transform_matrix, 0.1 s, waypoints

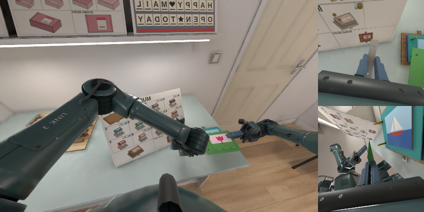R 452 -321 106, -21 97 -16, 3 -16 -99, 4. L 396 -73 106, 49 7 -87, 11 -99 -2, 18. Base. Head 4 39. Camera 115 7 556, 78 5 -63, 7 -100 0
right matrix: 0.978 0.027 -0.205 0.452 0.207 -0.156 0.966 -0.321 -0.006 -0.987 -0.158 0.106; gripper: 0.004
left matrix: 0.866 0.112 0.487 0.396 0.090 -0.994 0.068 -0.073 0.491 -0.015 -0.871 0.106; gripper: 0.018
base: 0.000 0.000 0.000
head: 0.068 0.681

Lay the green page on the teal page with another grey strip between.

right matrix: 0.978 0.027 -0.205 0.453 0.206 -0.154 0.966 -0.321 -0.006 -0.988 -0.157 0.106; gripper: 0.000
left matrix: 0.864 0.119 0.489 0.396 0.097 -0.993 0.069 -0.073 0.493 -0.012 -0.870 0.106; gripper: 0.009
base: 0.023 -0.064 0.050
head: 0.068 0.678
